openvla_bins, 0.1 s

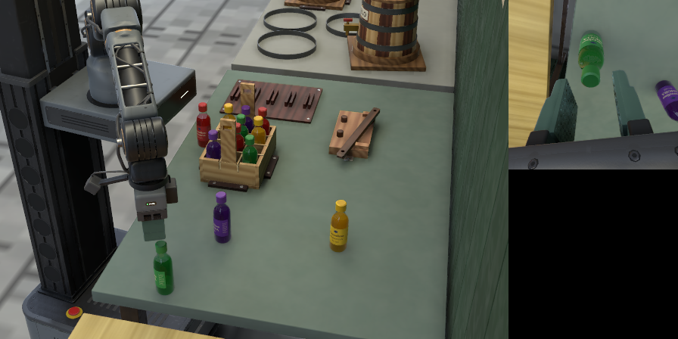R -186 104 1337, 0 83 56, -17 -55 81, 37. Base. Camera 993, -1 -83 -56

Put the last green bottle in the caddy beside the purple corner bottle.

128 128 128 128 128 128 101 128 128 128
